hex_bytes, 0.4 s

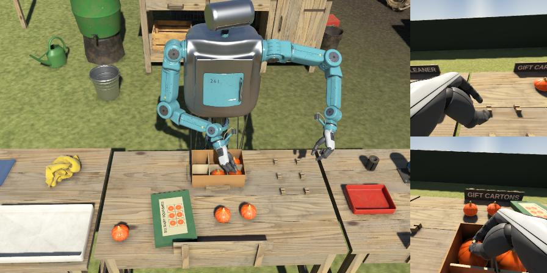R 179 1387 1223, 60 79 -14, -23 0 -97, 0, tips 15 36 124, 16 55 126, 7 45 65. L 567 1301 1244, -57 79 -23, -38 0 93, 10, tips 15 -29 124, 15 -64 125, 7 -44 74. Base. Camera 1468, 2 69 72, 100 -2 0

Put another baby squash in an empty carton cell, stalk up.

7EF806819800800800FF280278881A7F287781E800800800800800800800800800E41800800800800800800800800800800800800
